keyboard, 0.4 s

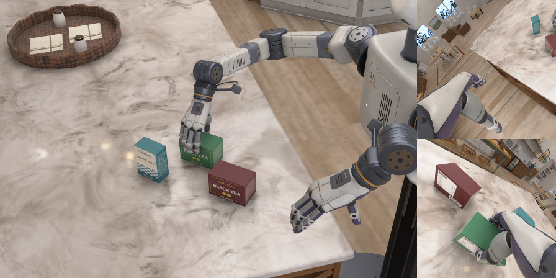R -67 1097 1344, 0 100 0, -41 0 -91, 63, tips 16 9 125, 21 88 126, 4 87 125, -12 85 122, -27 86 109. L 200 821 756, 0 100 0, 100 0 -6, 96, tips 15 12 123, 21 -106 124, 4 -106 125, -13 -107 122, -28 -104 102. Camera 2072, -3 63 78, 100 4 0

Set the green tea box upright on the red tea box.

R> r42 x16 thumb 0 1 -1 index 0 -2 -1 middle 0 -2 0 ring 0 -1 1 little 0 -2 0
